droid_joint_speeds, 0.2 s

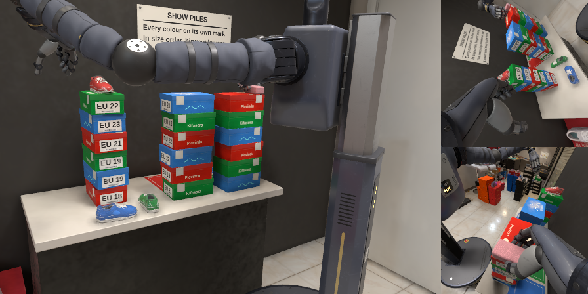R joints 53 72 -33 113 124 -90 -16, 367 -257 416, -38 14 -91, 38 92 -1, 38, tips 15 21 124, 20 74 125, 5 74 125, -12 73 122, -28 74 109. L joints 80 59 -42 58 104 -97 -98, 600 461 470, 50 -2 -87, 3 100 0, 68, tips 15 -5 124, 21 -88 125, 4 -88 125, -13 -88 121, -27 -90 109. Torso joints 656. Base. Camera -298 1041 508, 51 -82 -23, -84 -54 4

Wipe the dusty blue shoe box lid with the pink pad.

[0.18, -0.10, -0.01, 0.07, -0.10, 0.07, 0.43, 0.76, 0.000, 0.000, 0.000, 0.000, 0.000, 0.000, 0.000, 0.000, 0.000, 0.000, 0.000, 0.000, 0.000, 0.000, 0.000, 0.00, -0.01, 0.00, -0.03, 0.00, -0.01, -0.02, 0.29, 0.000, 0.000, 0.000, 0.000, 0.000, 0.000, 0.000, 0.000, 0.000, 0.000, 0.000, 0.000, 0.000, 0.000, 0.000, 0.000, 0.000, 0.000, 0.00]
